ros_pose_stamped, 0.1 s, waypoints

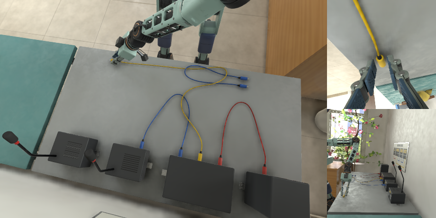R 343 -312 27, 3 -66 -75, 100 5 0, 25. Base. Camera 750 66 761, -26 -11 -96, -21 98 -6
pose: {position: {x: 0.3428, y: -0.3120, z: 0.0270}, orientation: {x: 0.644, y: 0.679, z: -0.243, w: 0.255}}
gripper: {position: 0.0250}
base: {forward: 0.0000, left: 0.0000, turn_left: 0.000}

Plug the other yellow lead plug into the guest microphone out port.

pose: {position: {x: 0.3429, y: -0.3114, z: 0.0271}, orientation: {x: 0.646, y: 0.679, z: -0.237, w: 0.256}}
base: {forward: 0.0002, left: -0.0001, turn_left: 0.000}
